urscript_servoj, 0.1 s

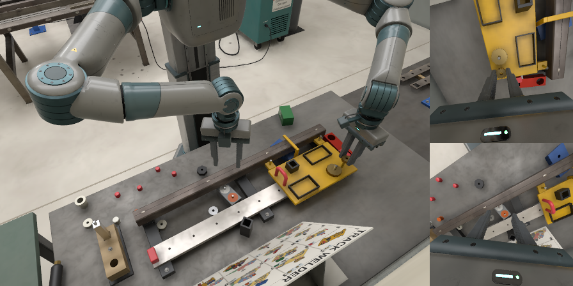R joints 88 43 -105 120 -100 76 -63, 504 -195 177, 0 0 -100, 62 78 0, 57. L joints 79 30 -99 84 81 -74 141, 663 175 110, 0 0 -100, -100 9 0, 26. Torso joints 831. Base. Camera 926 -448 835, -58 30 -76, 51 86 -5
servoj([1.5310, 0.7510, -1.8401, 2.0992, -1.7511, 1.3281, -1.0927]) # right
rq_move(141) # right
servoj([1.3765, 0.5227, -1.7308, 1.4639, 1.4222, -1.2946, 2.4532]) # left
rq_move(204) # left
set_torso([0.831])
set_base([0.000, 0.000, 0.0000])

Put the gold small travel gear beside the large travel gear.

servoj([1.3704, 0.5218, -1.7320, 1.4623, 1.4179, -1.2899, 2.4504]) # left
rq_move(254) # left
set_base([0.000, 0.000, 0.0005])
